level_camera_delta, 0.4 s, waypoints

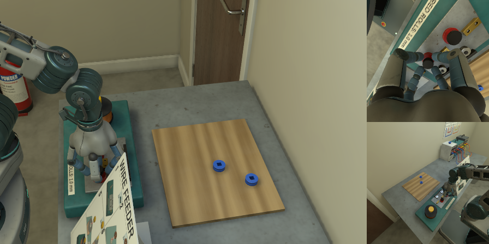R -200 864 766, 0 100 0, 99 0 12, 33, tips 0 -26 157, 26 0 157, 0 26 157, -26 0 157. Base. Camera 959, 1 67 74, 100 -2 0

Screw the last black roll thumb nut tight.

R500500500500400500501t500501500i500500500m500500500r500500500 B500500500
